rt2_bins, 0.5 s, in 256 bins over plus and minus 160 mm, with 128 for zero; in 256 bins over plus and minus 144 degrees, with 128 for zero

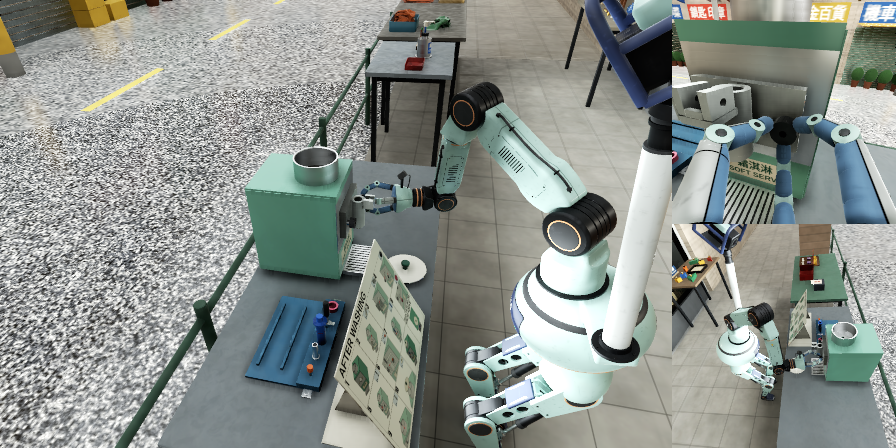R 516 -216 949, 97 24 0, 22 -88 -43, 27, tips 0 -23 147, 19 9 145, -19 10 145. Base. Camera 302 924 1714, 21 -78 -59, -97 -24 -4

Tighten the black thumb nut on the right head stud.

0 129 127 128 96 120 131 196 128 124 129 133 130 129 126 130 128 128 128 128
